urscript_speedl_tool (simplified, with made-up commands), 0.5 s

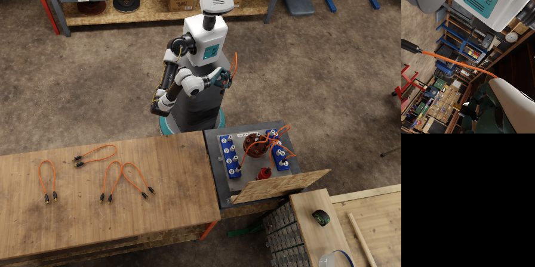R 272 1157 875, 98 16 -15, 16 0 99, 2, tips 18 35 105, 19 60 107, 7 45 62, -10 43 56, -22 41 51. Base. Camera 2387, 9 89 45, 100 -10 0

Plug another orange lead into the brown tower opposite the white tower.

speedl(in_tool([-0.002, 0.003, 0.006, 0.00, 0.01, 0.00]), a=5)
rq_move(255)
set_thumb([0.000, 0.000, 0.000])
set_index([0.000, 0.000, 0.000])
set_middle([0.000, 0.000, 0.000])
set_ring([0.000, 0.000, 0.000])
set_little([0.000, 0.000, 0.000])
set_base([0.022, 0.168, -0.006])
